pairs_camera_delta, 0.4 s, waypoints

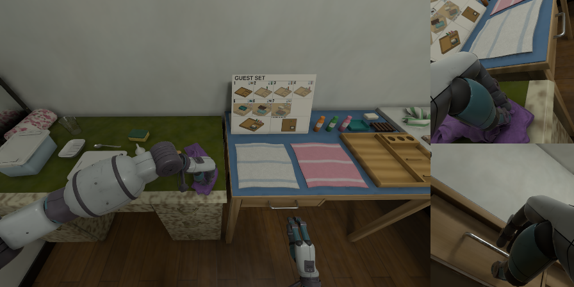R 311 335 702, -1 -53 85, 0 -85 -53, 26, tips 21 35 153, 30 81 154, 5 81 154. L -40 157 718, 2 67 74, -81 45 -38, 0, tips 22 -48 154, 30 -65 156, 7 -60 155. Base. Head 0 46. Camera 1394, 0 -70 -72

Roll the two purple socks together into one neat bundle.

R: position x=+0 y=+0 z=+0 thumb thumb_x=+0 thumb_y=+1 thumb_z=+0 index index_x=+0 index_y=+1 index_z=+0 middle middle_x=+0 middle_y=+1 middle_z=+1 | L: position x=-7 y=+34 z=-22 rotation rx=-0.2 ry=+3.1 rz=+3.2 thumb thumb_x=+4 thumb_y=-36 thumb_z=-16 index index_x=-1 index_y=+24 index_z=-11 middle middle_x=+0 middle_y=+11 middle_z=-6
